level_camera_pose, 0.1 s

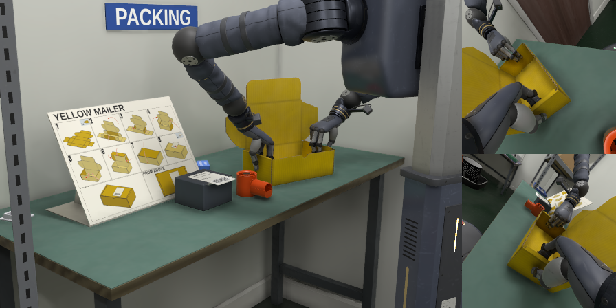R 305 428 1788, -15 98 -11, -81 -19 -55, 5, tips 16 37 122, 23 57 123, 6 57 123, -10 43 57, -22 42 51. L 91 439 1663, -9 100 1, -86 -7 -50, 3, tips 17 -36 123, 24 -55 123, 7 -54 122, -10 -44 55, -22 -42 51. Base. Camera 486, 0 23 97, 100 0 0
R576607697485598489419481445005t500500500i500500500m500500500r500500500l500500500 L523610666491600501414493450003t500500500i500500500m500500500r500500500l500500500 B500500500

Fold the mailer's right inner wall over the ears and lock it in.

R575610697486598488418482445000t505536479i498488495m499486493r500500499l501500500 L522613664492600499414493449000t505460477i497512494m498512494r500501501l501500500
